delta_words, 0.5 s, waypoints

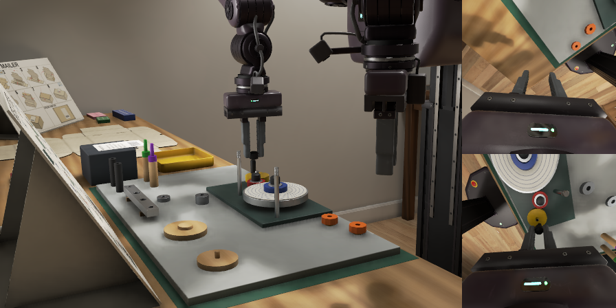R 38 249 1099, 0 100 0, -99 0 -16, 17. L 199 179 703, 0 100 0, 35 0 94, 42. Base. Camera 342, -1 23 97, 100 3 0

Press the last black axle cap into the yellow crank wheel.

R right 5 down 17 near 9 tipaway 0 close 17 L left 1 away 1 B500500500
